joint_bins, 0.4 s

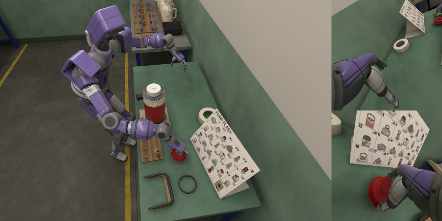R joints 71 26 -41 58 32 -51 20, 670 -239 46, 0 0 -100, 100 1 0, 80, tips 15 2 124, 24 97 126, 6 98 125, -10 42 57. L joints 24 61 15 119 62 -77 9, 449 370 233, 0 0 -100, -99 17 0, 96, tips 15 11 123, 24 -105 124, 6 -105 126, -10 -41 66. Torso joints 426. Base. Camera 811 -833 1122, -24 62 -75, 93 36 0

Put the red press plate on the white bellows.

131 155 129 201 150 82 129 175 128 128 128 128 128 128 128 128 128 128 129 127 128 128 128 128 128 128 128 255 128 128 128 128 128 128 128 128 128 128 128 128 128 128 128 128
